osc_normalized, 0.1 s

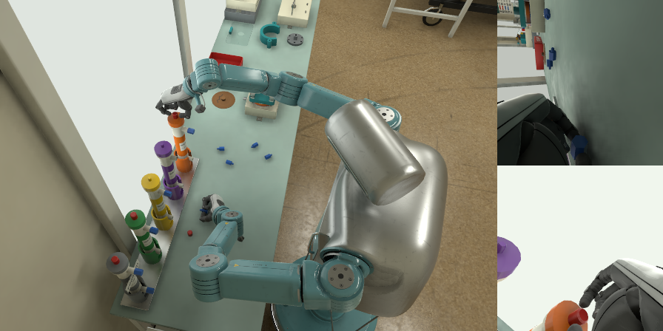R 685 -128 291, 5 1 -100, 99 16 5, 13, tips 16 27 106, 18 67 108, 7 44 66. L 550 20 1, 68 18 -71, -26 97 0, 4, tips 17 -33 105, 18 -59 107, 6 -44 72. Base. Camera 194 563 1254, 18 -52 -83, -93 -36 3

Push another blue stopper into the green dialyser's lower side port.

[0.000, 0.000, 0.035, 0.000, 0.000, 0.000, 0.71, 0.000, 0.000, 0.000, 0.000, 0.000, 0.000, 0.000, 0.002, 0.012, -0.001, 0.026, 0.035, 0.008, 0.005, 0.000, 1.00, -0.002, 0.016, 0.010, -0.004, -0.014, 0.014, 0.000, 0.000, -0.007, 0.000, 0.000, 0.000]
